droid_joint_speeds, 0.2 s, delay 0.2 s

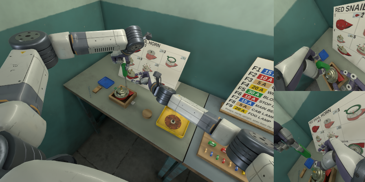R joints 58 2 -83 68 1 -14 138, 606 257 164, -3 95 -31, 100 3 0, 23, tips 15 21 124, 16 73 126, 7 44 74, -10 40 66, -22 39 59. L joints 90 46 -94 93 56 -101 111, 606 327 219, -1 1 -100, -40 -92 0, 13, tips 18 -24 124, 18 -59 126, 7 -45 62, -10 -43 56, -22 -42 51. Torso joints 775. Base. Head 24 48. Camera 122 32 645, 61 27 -74, 41 -91 0

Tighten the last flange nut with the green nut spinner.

[0.00, 0.00, 0.00, 0.00, 0.00, 0.00, 0.00, 0.76, 0.000, 0.000, 0.000, 0.000, 0.000, 0.000, 0.000, 0.000, 0.000, 0.000, 0.000, 0.000, 0.000, 0.000, 0.000, 0.00, 0.00, 0.00, -0.01, 0.00, 0.01, -0.01, 1.00, 0.000, 0.000, 0.000, 0.000, 0.000, 0.000, 0.000, 0.000, 0.000, 0.000, 0.000, 0.000, 0.000, 0.000, 0.000, -0.001, 0.000, 0.000, 0.00, 0.00, 0.00]
